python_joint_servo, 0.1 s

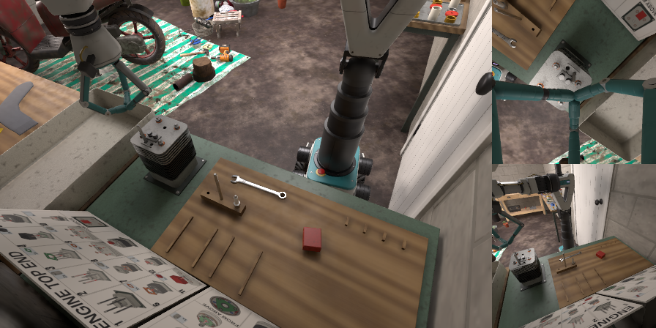R joints 99 72 -79 96 93 -107 115, 541 -511 257, 0 1 -100, -1 -100 -1, 0, tips 0 -6 166, 5 3 166, -6 4 166. Torso joints 318. Base. Camera 905 -74 662, -57 -25 -78, -32 94 -7
arm.servo_j([1.734, 1.251, -1.370, 1.667, 1.631, -1.860, 2.008])
arm.gripper.move(0.000)
arm.move_thumb(0.000, -0.006, 0.166)
arm.move_index(0.005, 0.003, 0.166)
arm.move_middle(-0.006, 0.004, 0.166)
torso.move(0.318)
base.move(0.000, 0.000, 0.000)

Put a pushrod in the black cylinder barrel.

arm.servo_j([1.696, 1.269, -1.381, 1.689, 1.618, -1.815, 2.006])
arm.move_thumb(0.000, -0.003, 0.165)
arm.move_index(0.002, 0.001, 0.165)
arm.move_middle(-0.003, 0.002, 0.165)
